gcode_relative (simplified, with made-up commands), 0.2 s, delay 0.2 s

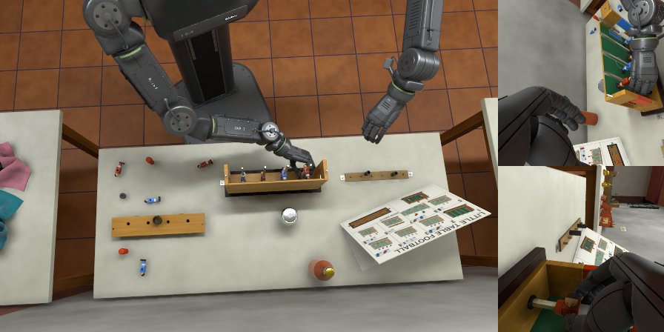R 506 142 724, 76 -10 -64, 23 96 13, 13, tips 13 26 104, 17 51 106, 3 52 105, -10 45 103, -23 54 92. L 502 320 989, 33 9 -94, -26 97 0, 50, tips 12 -8 104, 17 -71 105, 4 -71 105, -10 -71 102, -23 -73 92. Base. Camera 658 -115 1946, -20 8 -98, 39 92 0

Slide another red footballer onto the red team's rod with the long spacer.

T1 G91 G1 X-11.0 Y3.8 Z7.3 A-0.1 B-1.1 C-0.1 S38.0
T1 M100 (thumb) -0.1 -11.2 0.0
T1 M100 (index) -0.4 12.3 -1.0
T1 M100 (middle) 0.0 11.5 0.0
T1 M100 (ring) 0.0 17.2 -0.1
T1 M100 (little) -1.0 9.2 0.0
T2 G91 G1 X0.0 Y0.0 Z0.0 A0.0 B0.0 C0.0 S50.9
